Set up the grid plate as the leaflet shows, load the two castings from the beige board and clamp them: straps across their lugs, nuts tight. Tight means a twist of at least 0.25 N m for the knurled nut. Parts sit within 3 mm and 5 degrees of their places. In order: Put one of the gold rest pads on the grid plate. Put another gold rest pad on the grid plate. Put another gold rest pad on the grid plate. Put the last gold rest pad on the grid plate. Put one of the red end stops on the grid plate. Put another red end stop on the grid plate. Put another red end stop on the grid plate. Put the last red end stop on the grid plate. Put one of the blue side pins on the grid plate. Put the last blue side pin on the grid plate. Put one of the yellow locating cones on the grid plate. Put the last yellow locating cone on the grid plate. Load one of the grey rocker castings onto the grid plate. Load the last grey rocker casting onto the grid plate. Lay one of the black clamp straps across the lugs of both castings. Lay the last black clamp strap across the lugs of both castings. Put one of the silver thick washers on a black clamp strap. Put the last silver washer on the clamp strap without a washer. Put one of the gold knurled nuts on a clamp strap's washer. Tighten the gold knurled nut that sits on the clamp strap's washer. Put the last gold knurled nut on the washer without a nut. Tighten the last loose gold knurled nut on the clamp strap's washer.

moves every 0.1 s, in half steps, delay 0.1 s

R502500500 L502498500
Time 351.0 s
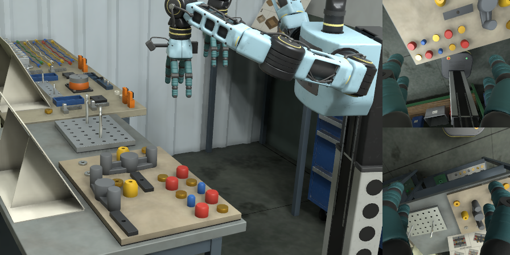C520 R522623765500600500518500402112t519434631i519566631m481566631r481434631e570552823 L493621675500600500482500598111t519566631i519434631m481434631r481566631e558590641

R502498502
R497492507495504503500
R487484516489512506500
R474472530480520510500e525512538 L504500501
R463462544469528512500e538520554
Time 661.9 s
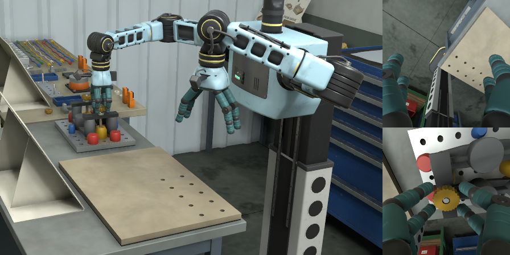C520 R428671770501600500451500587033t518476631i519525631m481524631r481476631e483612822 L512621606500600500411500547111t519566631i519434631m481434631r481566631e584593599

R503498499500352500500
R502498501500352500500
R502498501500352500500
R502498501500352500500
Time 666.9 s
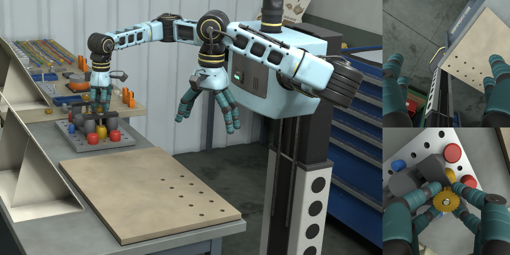C520 R428672770500600501474501403012t519486629i519514629m481515630r481485630e483612822 L512621606500600500411500547111t519566631i519434631m481434631r481566631e584593599

hold
hold
hold
hold
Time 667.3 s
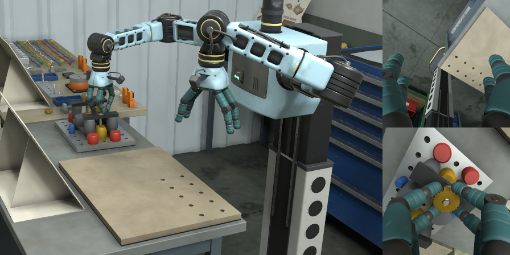C520 R428672770500600501457501410012t519486629i519514630m481515630r481485630e483612822 L512621606500600500411500547111t519566631i519434631m481434631r481566631e584593599

R504496500500498500500m500479491r500520491
R504496500500492500500t499506498i500488495m500486494r500514494
R504496500500476500500t499497501i500500499m500498499r500501499
R504496500500452500500t499490502i500508502m500507501r500492501
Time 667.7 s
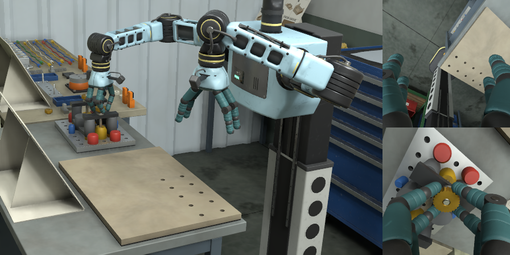C520 R428672770500600501458501409013t519486629i519515630m481516630r481484630e483612822 L512621606500600500411500547111t519566631i519434631m481434631r481566631e584593599

R504496500500418500500t500490502i500509502m500509501r500491501
R503498499500386500500t500492501i500509501m500509500r500492501
R502498501500366500500t500497500i500505500m500505500r500496500
R500500500500356500500i500501500m500501500r500499500
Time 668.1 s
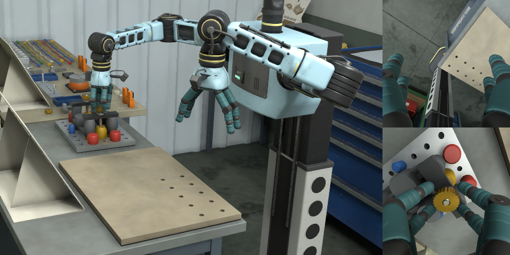C520 R428672769500600500509500400034t519475631i519525631m481525631r481475631e483612823 L512621606500600500411500547111t519566631i519434631m481434631r481566631e584593599

R502500501500352500500t500501500e496496498
R502500501500352500500m500499500
R502498501500352500500
R502498501500352500500
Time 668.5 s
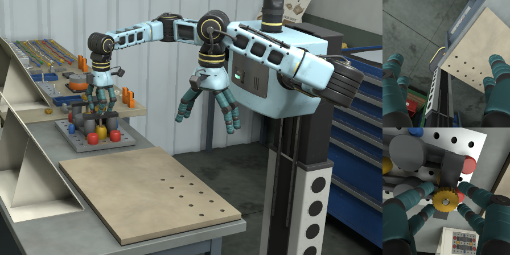C520 R428672770500600500577500437032t519476631i519524631m481525631r481475631e483611823 L512621606500600500411500547111t519566631i519434631m481434631r481566631e584593599

R502498501500352500500
R502498501502352501500
R502498501502352501500
R503498499500352500500
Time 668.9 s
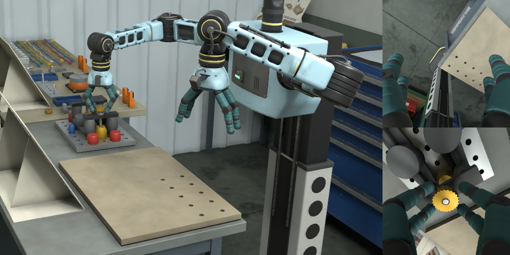C520 R428672770500600500600500501032t519476631i519524631m481525631r481475631e483611822 L512621606500600500411500547111t519566631i519434631m481434631r481566631e584593599

R503500499500350500500
R502500501500350500500
R502500501499352502500
R502498501499352502500
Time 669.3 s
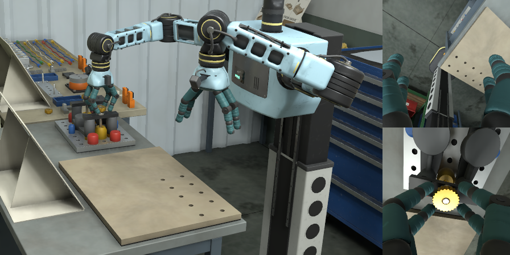C520 R428672769500600500562500579032t519476631i519524631m481524631r481475631e483612822 L512621606500600500411500547111t519566631i519434631m481434631r481566631e584593599

R502498501500352500500
R504498502500352500500
R502498501500352500500e496494498 Le497502501
R502498501500352500500
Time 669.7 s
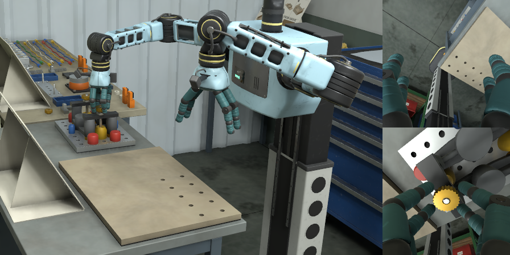C520 R428672770501600500497500600032t519476631i519524631m481524631r481475631e483612822 L512621606500600500411500547111t519566631i519434631m481434631r481566631e584593599

R502498501500352500500
R504498502500352500500
R502500501500350500500
R503498499500350500500
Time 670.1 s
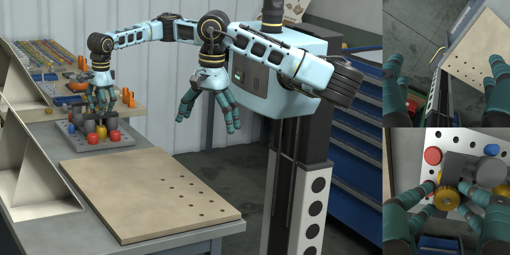C520 R428672770500600500420500561032t519476631i519524631m481524631r481475631e483611822 L512621606500600500411500547111t519566631i519434631m481434631r481566631e584593599

R503500499500352500500
R503500499500352500500
R502500501500352500500
R502498501500358500500
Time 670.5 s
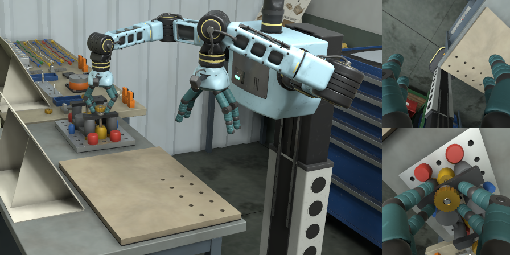C520 R428672769500600500401500485032t519476631i519524631m481524631r481475631e483611822 L512621606500600500411500547111t519566631i519434631m481434631r481566631e584593599

R502498501500396500500
R502498501500438500500
hold
hold
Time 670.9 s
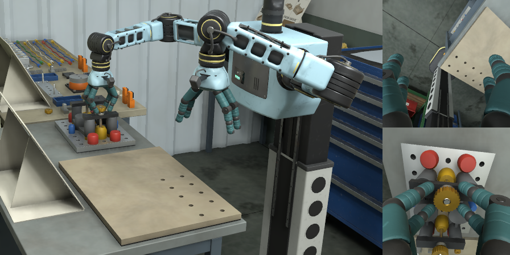C520 R428672770500600500417500444032t519476631i519524631m481524631r481475631e483611822 L512621606500600500411500547111t519566631i519434631m481434631r481566631e584593599

hold
hold
R503498499500502500500t500506500i500494500m500494500r500506500
Rt500512500i500488500m500488500r500512500
Rt500511500i500488500m500488500r500512500
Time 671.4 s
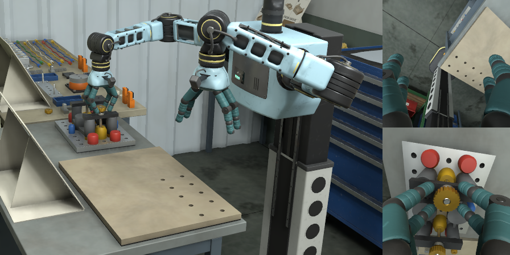C520 R428672770500600500418500443026t519479631i519521631m481522631r481478631e483611822 L512621606500600500411500547111t519566631i519434631m481434631r481566631e584593599

R502500501500506500500t500503499i500495499m500496499r500504499
R502500501500522500500t500505496i500491495m500489495r500510495
R502500501500546500500t500510494i500483491m500482491r500517491
R502498501500582500500t500512495i500481491m500480491r500519491
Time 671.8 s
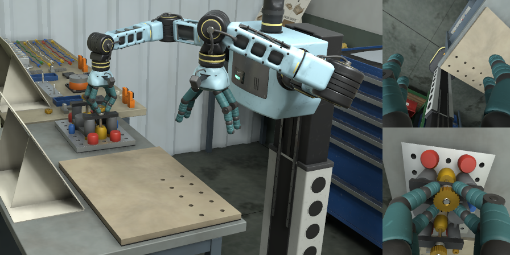C520 R428672769500600500416500446015t519485631i519516631m481517631r481483631e483612822 L512621606500600500411500547111t519566631i519434631m481434631r481566631e584593599

R504498502500612500500i500483492
R504496502500632500500i500482492m500481491r500519492
R504496502500642500500t499511495i500481491m500479490r500520491
R504496502500648500500
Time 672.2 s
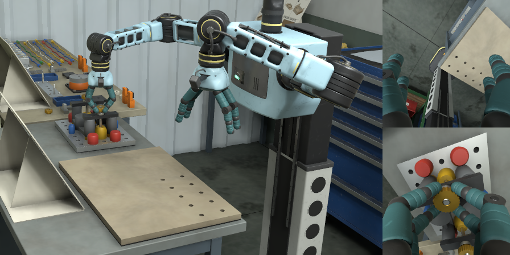C520 R428672769501600500400501502012t519486630i519514630m481516630r481485630e483612822 L512621606500600500411500547111t519566631i519434631m481434631r481566631e584593599

R504498502500650500500
R504496502500650500500e497496501
R504496502499648502500
R504496500499648502500
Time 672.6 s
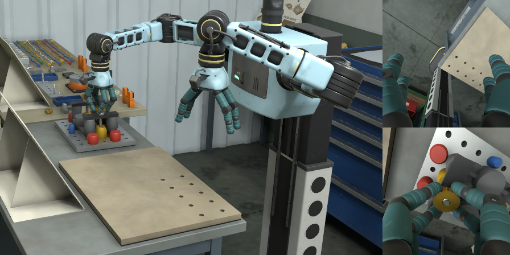C520 R428672769501600500432501573012t519486629i519514630m481516630r481485630e483612822 L512621606500600500411500547111t519566631i519434631m481434631r481566631e584593599

R504496500500648500500
R504496500500648500500
R504496500500650500500
R506496501500650500500
